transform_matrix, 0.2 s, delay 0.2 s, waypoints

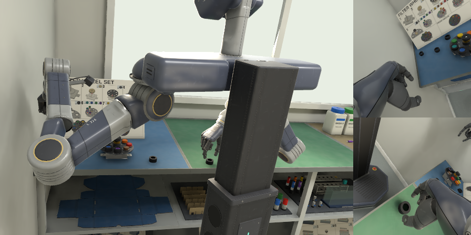R 321 -215 44, 0 1 -100, -17 99 0, 32, tips 15 15 124, 14 79 125, 7 44 74, -10 40 66, -21 39 59. L 372 419 217, 0 1 -100, -100 0 0, 26, tips 15 -18 125, 15 -75 125, 7 -43 74, -10 -40 66, -22 -39 60. Base. Camera -666 556 613, 82 -48 -32, -47 -88 11
right matrix: -0.986 -0.167 0.003 0.321 -0.167 0.986 0.005 -0.215 -0.003 0.005 -1.000 0.044; gripper: 0.032; thumb: 0.015 0.015 0.124; index: 0.014 0.079 0.125; middle: 0.007 0.044 0.074; ring: -0.010 0.040 0.066; little: -0.021 0.039 0.059
left matrix: 0.001 -1.000 -0.002 0.372 -1.000 -0.001 0.006 0.419 -0.006 0.002 -1.000 0.217; gripper: 0.026; thumb: 0.015 -0.018 0.125; index: 0.015 -0.075 0.125; middle: 0.007 -0.043 0.074; ring: -0.010 -0.040 0.066; little: -0.022 -0.039 0.060
base: 0.000 0.000 0.000

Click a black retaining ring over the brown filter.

right matrix: -0.986 -0.168 -0.001 0.321 -0.168 0.986 0.001 -0.217 0.001 0.001 -1.000 0.041; gripper: 0.033; little: -0.022 0.040 0.059
left matrix: 0.001 -1.000 -0.003 0.373 -1.000 -0.001 0.005 0.420 -0.005 0.003 -1.000 0.216; thumb: 0.015 -0.019 0.125; middle: 0.007 -0.044 0.074; ring: -0.010 -0.040 0.065; little: -0.021 -0.039 0.059
base: 0.000 0.000 0.001
